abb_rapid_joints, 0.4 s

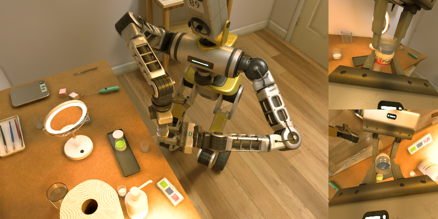R joints 132 3 -123 78 -41 78 104, 451 2 909, 0 -1 -100, 75 67 0, 39. L joints 45 46 -56 115 117 -17 127, 450 -1 870, 32 -95 0, -95 -32 0, 40. Torso joints 220. Base. Camera 992 304 1706, -59 -32 -75, -48 88 0
T_ROB_R: MoveAbsJ [132.3,3.4,-123.2,77.6,-41.3,77.6,103.7], vmax, fine, tool0;
T_ROB_R: g_MoveTo 38.7;
T_ROB_L: MoveAbsJ [44.8,46.1,-55.9,114.9,117.0,-17.4,126.9], vmax, fine, tool0;
T_ROB_L: g_MoveTo 39.6;
Set_torso [220.1];
Set_base [0.0,0.0,0.0];

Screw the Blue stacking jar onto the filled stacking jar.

T_ROB_R: MoveAbsJ [132.3,3.4,-123.5,77.6,-41.2,77.3,104.8], vmax, fine, tool0;
T_ROB_R: g_MoveTo 0.2;
T_ROB_L: MoveAbsJ [46.2,47.1,-58.0,115.7,114.9,-14.6,129.0], vmax, fine, tool0;
T_ROB_L: g_MoveTo 52.2;
